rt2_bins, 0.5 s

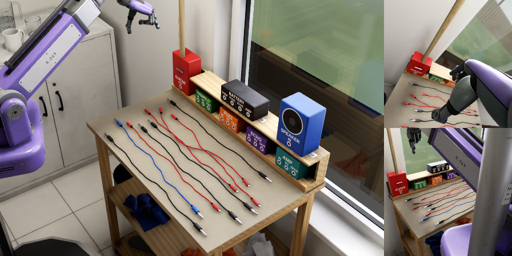R 572 242 1245, 0 0 -100, 100 0 0, 60, tips 15 -6 122, 16 101 119, 6 37 87, -9 32 79, -19 32 71. Base. Camera 260 -1409 2053, 23 76 -61, 96 -29 0

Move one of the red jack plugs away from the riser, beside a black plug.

0 139 126 45 131 128 120 168 128 141 117 128 115 118 128 128 128 128 128 128 128 128 128 128 128 128
